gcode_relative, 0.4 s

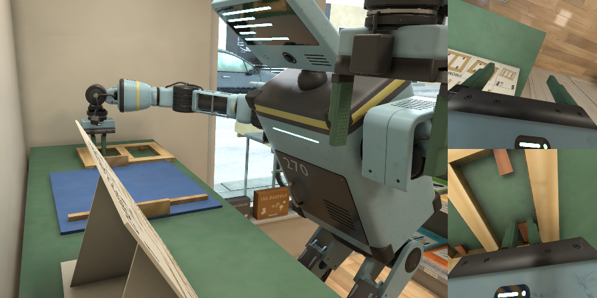R 506 -657 17, 1 1 -100, 100 -7 1, 20. L 434 441 295, 0 0 -100, 0 100 0, 110. Base. Camera 773 693 388, -49 -84 -25, -87 49 4

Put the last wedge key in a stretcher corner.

T1 G91 G1 X-1.9 Y-17.1 Z0.0 A0.0 B0.0 C0.0 S17.6
